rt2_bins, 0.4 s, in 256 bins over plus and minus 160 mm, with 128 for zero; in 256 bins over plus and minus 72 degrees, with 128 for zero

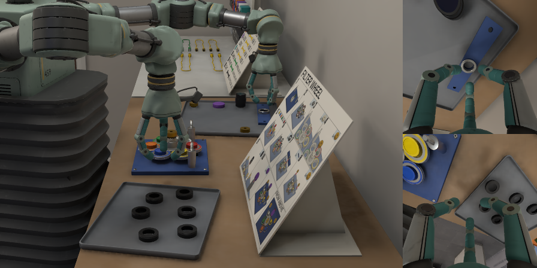R 439 -186 96, 0 1 -100, 19 -98 -1, 46, tips 0 -31 147, 27 15 147, -26 15 147. L 622 422 58, 0 0 -100, 40 92 0, 37, tips 0 27 147, 23 -13 146, -22 -13 146. Base. Camera 753 -1381 573, -17 93 -33, 98 19 1

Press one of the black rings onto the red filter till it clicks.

0 127 91 107 128 128 128 173 128 128 128 128 128 128 128 128 128 128 128 128 128 128 128 189 128 128 128 128 128 128 128 128 128 128 128 128
